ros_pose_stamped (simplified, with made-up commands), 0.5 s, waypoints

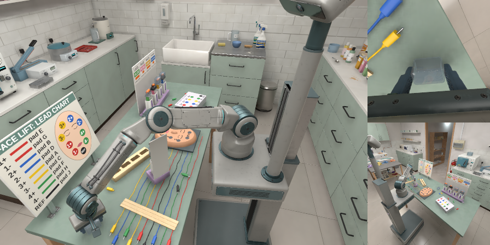R 627 389 25, 20 -17 -96, 66 75 0, 58. Base. Camera 217 810 831, 9 -81 -58, -99 -11 -1
pose: {position: {x: 0.6270, y: 0.3889, z: 0.0252}, orientation: {x: 0.350, y: 0.927, z: -0.047, w: 0.124}}
gripper: {position: 0.0583}
base: {forward: 0.0000, left: 0.0000, turn_left: 0.000}

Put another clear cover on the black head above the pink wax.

pose: {position: {x: 0.6268, y: 0.3879, z: 0.0294}, orientation: {x: 0.349, y: 0.928, z: -0.048, w: 0.124}}
gripper: {position: 0.0464}
